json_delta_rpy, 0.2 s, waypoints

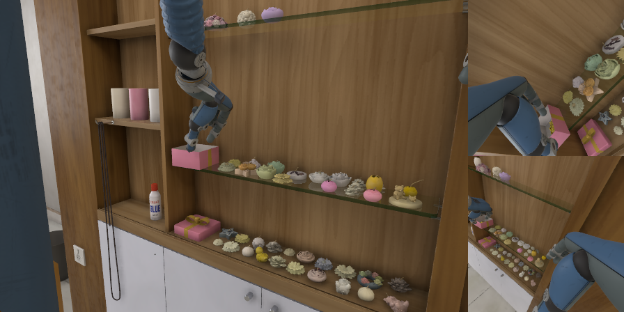R 648 -274 530, -7 25 -97, 97 26 0, 154, tips 26 -17 196, 37 167 198, 7 168 200, -22 168 194. L 837 391 346, 11 47 -88, -99 -2 -13, 41, tips 26 -28 198, 27 -121 200, 10 -70 120, -18 -65 106. Camera 116 -226 509, 80 56 -22, 57 -82 0

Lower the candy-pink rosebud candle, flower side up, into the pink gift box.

{"right": {"position": {"x": 0.2, "y": 0.3, "z": 0.6}, "rotation": {"roll": 0.1, "pitch": -0.1, "yaw": 0.0}, "thumb": {"thumb_x": -0.1, "thumb_y": 0.1, "thumb_z": 0.0}, "index": {"index_x": 0.0, "index_y": -0.1, "index_z": 0.0}, "ring": {"ring_x": 0.0, "ring_y": -0.1, "ring_z": 0.0}}, "left": {"position": {"x": 2.7, "y": -65.6, "z": 0.3}, "rotation": {"roll": -1.5, "pitch": 1.3, "yaw": -4.0}, "grip": 0.20, "thumb": {"thumb_x": 0.0, "thumb_y": -9.0, "thumb_z": 0.0}, "index": {"index_x": 0.0, "index_y": 5.0, "index_z": 0.0}, "middle": {"middle_x": -0.3, "middle_y": 0.4, "middle_z": 0.7}, "ring": {"ring_x": 0.0, "ring_y": -0.4, "ring_z": 0.1}}}
